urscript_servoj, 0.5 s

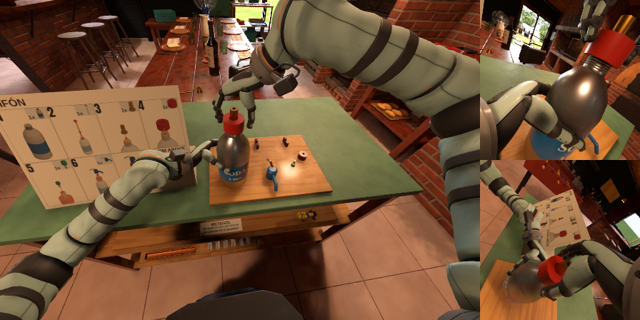R joints 104 61 -59 106 122 -81 33, 509 -53 244, 0 0 -100, 48 88 0, 56, tips 13 4 105, 21 73 106, 5 73 105. L joints 48 34 -32 112 72 -46 83, 511 -43 120, -20 -93 -31, -98 21 0, 81, tips 13 11 103, 17 -87 104, 3 -87 105. Torso joints 156. Base. Camera 206 -13 463, 64 -12 -76, -14 -99 4
servoj([1.8096, 1.0632, -1.0230, 1.8457, 2.1347, -1.4087, 0.5843]) # right
rq_move(77) # right
set_thumb([0.013, 0.004, 0.105]) # right
set_index([0.021, 0.073, 0.106]) # right
set_middle([0.005, 0.073, 0.105]) # right
servoj([0.8358, 0.5912, -0.5624, 1.9567, 1.2554, -0.8026, 1.4432]) # left
rq_move(0) # left
set_thumb([0.013, 0.011, 0.103]) # left
set_index([0.017, -0.087, 0.104]) # left
set_middle([0.003, -0.087, 0.105]) # left
set_torso([0.156])
set_base([0.000, 0.000, 0.0000])

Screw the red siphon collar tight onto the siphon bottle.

servoj([1.7528, 0.8409, -0.9108, 1.4363, 2.7389, -1.8853, -0.2718]) # right
rq_move(76) # right
set_thumb([0.013, 0.005, 0.105]) # right
set_index([0.021, 0.074, 0.106]) # right
set_middle([0.005, 0.074, 0.105]) # right
servoj([0.8358, 0.5906, -0.5626, 1.9574, 1.2552, -0.8032, 1.4446]) # left
rq_move(33) # left
set_thumb([0.012, -0.002, 0.105]) # left
set_index([0.017, -0.070, 0.107]) # left
set_middle([0.003, -0.075, 0.106]) # left
